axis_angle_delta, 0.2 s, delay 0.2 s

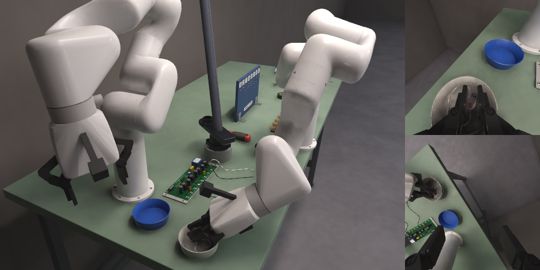R 313 -445 227, 8 10 -99, 8 -99 -9, 89. L 332 -240 40, -36 -75 -55, -90 43 0, 16. Camera 838 -482 594, -79 40 -47, 45 89 0

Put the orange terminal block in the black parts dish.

right position: 0.0 0.0 0.0
left position: -1.2 0.5 5.4; rotation: -0.03 -0.02 -1.00 2.7
